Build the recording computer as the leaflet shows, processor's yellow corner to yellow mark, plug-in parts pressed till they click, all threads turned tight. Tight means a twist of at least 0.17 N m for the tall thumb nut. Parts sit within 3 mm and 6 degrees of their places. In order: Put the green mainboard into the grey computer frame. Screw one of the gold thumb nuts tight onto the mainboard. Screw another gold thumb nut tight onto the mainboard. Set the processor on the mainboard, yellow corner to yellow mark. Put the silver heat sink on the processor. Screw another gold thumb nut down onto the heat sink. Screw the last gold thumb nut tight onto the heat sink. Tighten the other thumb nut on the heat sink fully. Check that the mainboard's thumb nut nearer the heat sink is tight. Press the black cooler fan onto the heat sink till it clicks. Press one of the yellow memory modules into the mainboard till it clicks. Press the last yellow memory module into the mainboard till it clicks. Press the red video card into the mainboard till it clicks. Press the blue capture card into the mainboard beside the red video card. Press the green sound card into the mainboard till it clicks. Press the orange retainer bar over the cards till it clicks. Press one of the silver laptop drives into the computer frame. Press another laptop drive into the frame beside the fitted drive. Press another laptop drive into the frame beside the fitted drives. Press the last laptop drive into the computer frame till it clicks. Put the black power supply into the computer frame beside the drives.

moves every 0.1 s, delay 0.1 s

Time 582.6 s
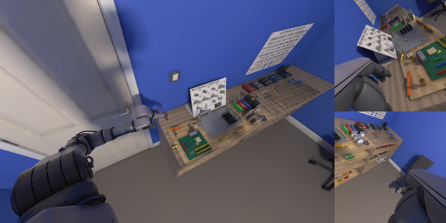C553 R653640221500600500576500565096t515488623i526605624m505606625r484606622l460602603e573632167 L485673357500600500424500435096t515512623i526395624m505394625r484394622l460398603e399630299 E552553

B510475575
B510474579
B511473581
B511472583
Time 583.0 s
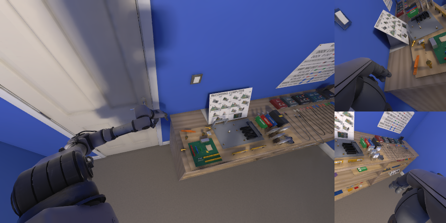C554 R649642217500600500577500563096t515488623i526605624m505606625r484606622l460602603e568635165 L484676356501600500423500437096t515512623i526395624m505394625r484394622l460398603e396633301 E552553

B511472585
B511472587
B512472587
B511472582
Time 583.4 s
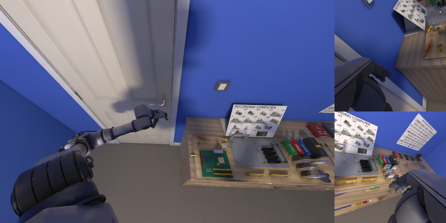C554 R649642218500600500577500563096t515488623i526605624m505606625r484606622l460602603e568635165 L484676356501600500423500437096t515512623i526395624m505394625r484394622l460398603e396633301 E552553

B511472582
B510473580
B510476574
B510477571
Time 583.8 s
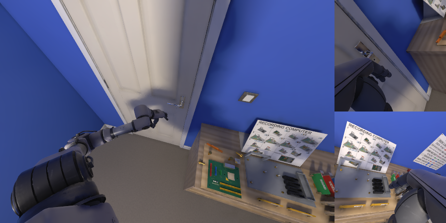C554 R649642217500600500577500563096t515488623i526605624m505606625r484606622l460602603e568635165 L484676356501600500423500437096t515512623i526395624m505394625r484394622l460398603e396633301 E552553

B509478566
B507480559
B506482553
B506485547
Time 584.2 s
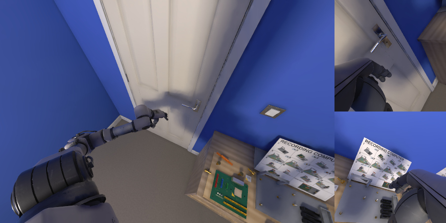C554 R649642216500600500578500563096t515488623i526605624m505606625r484606622l460602603e568635165 L485676356500600500422500437096t515512623i526395624m505394625r484394622l460398603e396633301 E552553

B505487541
B504489532
B502491524
R500500500 B502494516
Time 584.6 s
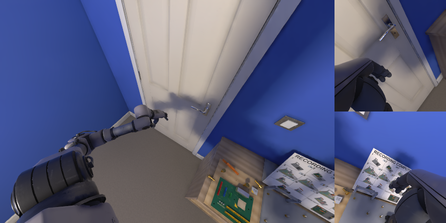C554 R649642214500600500579500562096t515488623i526605624m505606625r484606622l460602603e568635165 L486676356500600500421500438096t515512623i526395624m505394625r484394622l460398603e397633301 E552553

B501498508
hold
hold
hold
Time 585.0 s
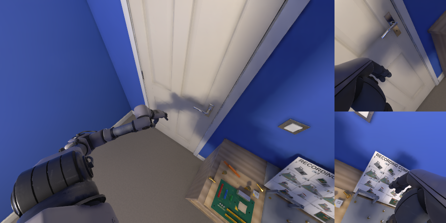C554 R648642213500600500579500561096t515488623i526605624m505606625r484606622l460602603e568635165 L487676356500600500421500439096t515512623i526395624m505394625r484394622l460398603e397633300 E552553

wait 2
E496501
E478506
E448513
E413522
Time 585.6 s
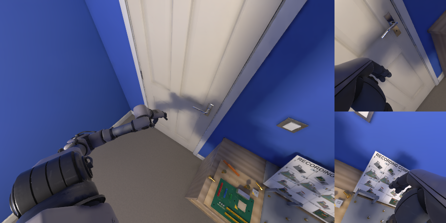C554 R648642214500600500579500562096t515488623i526605624m505606625r484606622l460602603e569635166 L486676356500600500421500438096t515512623i526395624m505394625r484394622l460398603e396633300 E550553

E383530
E366534
E366534
E381530
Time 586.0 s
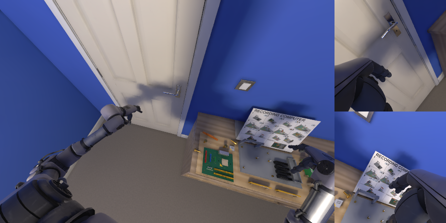C558 R647640267500600500551500586096t515488623i526605624m505606625r484606622l460602603e591632193 L444673340500600500449500414096t515512623i526395624m505394625r484394622l460398603e381631254 E526559

E412522
hold
hold
hold
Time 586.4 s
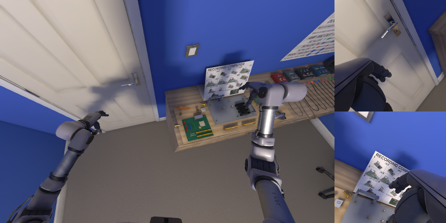C565 R608635338500600500506500600096t515488623i526605624m505606625r484606622l460602603e592627246 L394668309500600500494500400096t515512623i526395624m505394625r484394622l460398603e377626205 E502565

hold
hold
hold
hold
R494508500501499500500t500502501i500498501m500498500r500498500l500498501
